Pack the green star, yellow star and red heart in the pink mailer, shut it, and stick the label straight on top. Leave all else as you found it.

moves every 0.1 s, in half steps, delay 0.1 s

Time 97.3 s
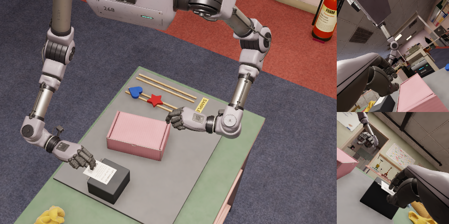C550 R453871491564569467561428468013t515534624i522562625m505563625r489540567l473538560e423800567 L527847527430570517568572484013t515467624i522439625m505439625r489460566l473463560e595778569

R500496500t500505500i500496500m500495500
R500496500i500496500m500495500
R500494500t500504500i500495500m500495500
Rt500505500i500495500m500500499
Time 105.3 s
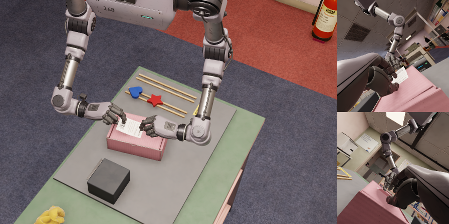C550 R477865540575564481563423488015t514531624i522562625m505561626r489540566l473538560e439795602 L503867532430569517567572484012t515466624i522439625m505439625r489460566l473463560e564793571

R486504503506502509500i500495500m500494500
Ri499494500m500494500
Rm500494500
Ri499494500 Lt498521503
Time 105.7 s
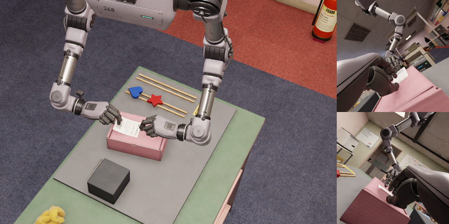C550 R474866540570569483567428483009t515531624i521556626m505554626r489540566l473538560e438794604 L503867532430569517567572484012t515466624i522439625m505439625r489460566l473463560e564793571

Rt500506499i500497499m500498499r500500499 L500506502
R500508500t500504500i500497499r500500499 L500504500
R500518500t500505500r500501500 L500502500t497521502
R502522498t500504500r500500501 L500502500
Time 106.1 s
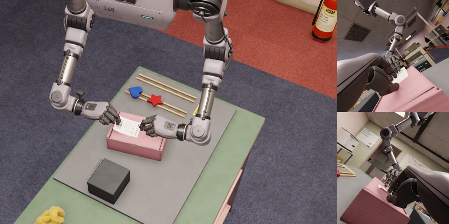C550 R474866540570569483567428483001t515535624i521551625m505550625r489540566l473538560e437794604 L503866532430569517567572484013t516467625i522439625m505439625r489460566l473463560e564793571

R502522500t499503501 L498504500t497520502
Rt499500500i500495498m500496498r500499500 L490506502t497518502
Rt500504498i499492497m500493497r500500497l500500498 L477506506
Rt500507497i499489496m500490496 L465506508t497516502
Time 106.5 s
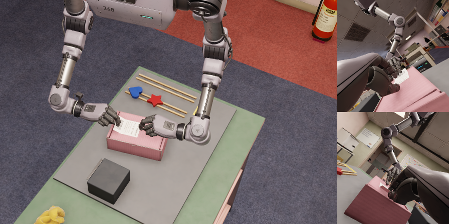C550 R473868540570569483567428483000t516543623i521555626m505555626r489540566l473538560e436794602 L502866533430570518568572483015t516470625i522439625m505439625r489460566l473463560e564793571

Rr500500497l500500497 L459508511
Rr500500497 L459508511t498514501
Rm500491496r500500497l500500498 L459508511
L457508512t499513501
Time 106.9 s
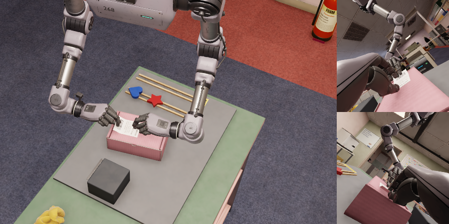C550 R473868540570569483567428483000t516542623i521554626m505554626r489540562l473538557e437794602 L495866534431570517568572483016t514470625i522439625m505439625r489460566l473463560e558794574

Rt501508497r500500497l500500498 L448510514t500510501
R506514499 L440514515t500505501
Rr500501497l500501498 L434520516t501500501
R491500504500500500500 L492500503500500502500t501498501i500496500m500496500
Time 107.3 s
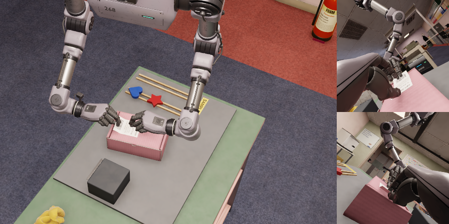C550 R474868540571569483567427484000t516541622i521553626m505552625r489540559l473538555e436794602 L493864535434573517571568482028t513482625i522439625m505439625r489460566l473463560e554792577

Rr500501498l500501498 L494504501501500504500t501493501
Lt501491500
R500502498500500502500 L494500499t501493499
Rr500502499l500501498 Lt500490499
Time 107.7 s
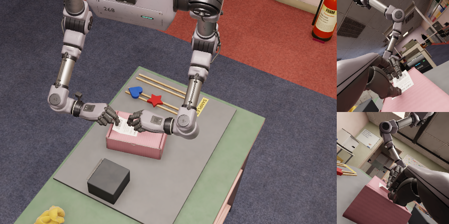C550 R473868541571568483566427484000t516541623i521553626m505552625r488541556l473539552e436795602 L492864535435574517572567482030t515480626i522436625m505436625r489460566l473463560e553792579

Lt500488498i500501500m500502500
R500496500498500500500 L498502500501498506500t500489498m500501500
R502490500496498499500 L504506499501498508500t501485497i500502500m500503499l500500499
R504486497495496497500 L514512499501498508500t501484496i500505499m500505498r500500497l500500498
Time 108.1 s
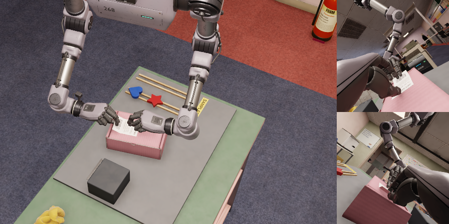C550 R473868541571569483567427484000t516540623i521552626m505552625r488543555l472540551e436794603 L492864535434573517571568482022t515473625i522436625m505437626r489460566l473463560e554793578

R506486497495496497500t501510496 L518512499501498508500t502481494i499508497m500508496l500500497
R506486499495498497500i499493498 L516512499501496508500t500503501i500501500m500500501r500500501l500500501
R506486501497498496500 L514510497t500505502i500499501m500499501r500500502l500500501
L512506498501498504500t499511503i500495502m500496502l500500502
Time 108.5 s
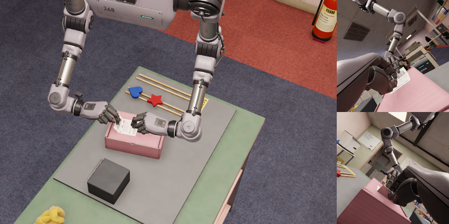C550 R474865540572567482566426488000t515541623i521551625m505551625r488543555l472540551e436794603 L494866535429569516567572484000t516456621i521442623m505443623r489460564l473463558e557793574

R502496498 Li500499501r500500501
hold
Lt500501501
L500502500
